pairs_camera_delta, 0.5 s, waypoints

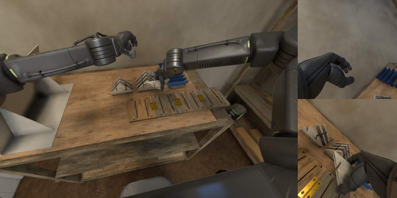R 56 -77 585, -2 69 73, -22 -71 67, 67, tips 13 0 105, 20 80 106, 5 80 105, -9 35 50, -18 34 45. L -65 -223 491, 30 6 95, -7 100 -4, 17, tips 13 -25 104, 20 -54 105, 6 -54 105, -8 -34 56, -18 -33 49. Base. Head -11 50. Camera 527, 0 -64 -77

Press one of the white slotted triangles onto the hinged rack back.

R: position x=+61 y=-47 z=-10 rotation rx=-9.8 ry=-6.6 rz=+2.4 grip=-15 thumb thumb_x=+0 thumb_y=+7 thumb_z=+1 index index_x=+0 index_y=-4 index_z=+1 middle middle_x=+0 middle_y=-3 middle_z=+0 ring ring_x=+0 ring_y=+0 ring_z=+0 little little_x=+0 little_y=+0 little_z=+0 | L: position x=+63 y=+74 z=-1 rotation rx=+18.1 ry=+5.2 rz=+3.5 grip=-1 thumb thumb_x=+0 thumb_y=+0 thumb_z=+0 index index_x=+0 index_y=+0 index_z=+0 middle middle_x=+0 middle_y=+0 middle_z=+0 ring ring_x=+0 ring_y=+0 ring_z=+0 little little_x=+0 little_y=+0 little_z=+0 | base forward=+0 left=+0 turn_left=+0.0
